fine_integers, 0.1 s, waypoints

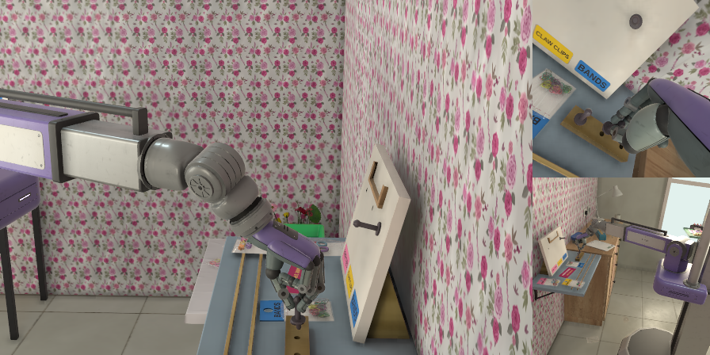R 744 -154 80, 2 -1 -100, 99 16 1, 0, tips 15 40 122, 23 54 121, 6 56 123, -8 29 72, -17 30 64. Base. Camera 905 -1092 552, -20 94 -28, 98 21 0
74425,-15408,7987,20247,23781,35,19,1543,4000,12152,2326,5449,12098,650,5588,12282,-823,2941,7213,-1712,3039,6360,0,0,0

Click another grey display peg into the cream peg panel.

74487,-13348,10487,20094,21185,1212,0,1543,4509,11963,2281,5278,12043,637,5338,12183,-823,2941,6913,-1612,3139,6260,-3,17,0
